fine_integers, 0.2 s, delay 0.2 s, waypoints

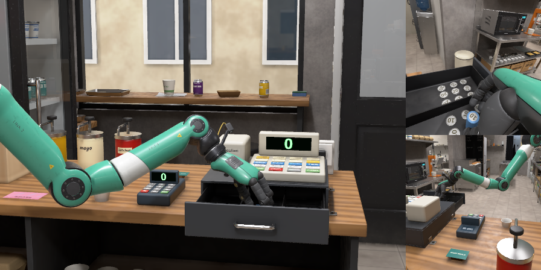R 744 349 58, 28 31 -91, 74 -67 0, 45, tips 21 25 153, 30 91 155, 6 91 154. Camera 899 -1209 519, -19 97 -17, 98 19 0
74427,34933,5802,-26578,-11811,-5810,4486,2119,2536,15309,3011,9060,15470,569,9064,15420

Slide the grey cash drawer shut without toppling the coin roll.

73104,32757,12141,-26581,-11807,-5791,4476,2133,2547,15312,3008,9045,15470,572,9074,15416
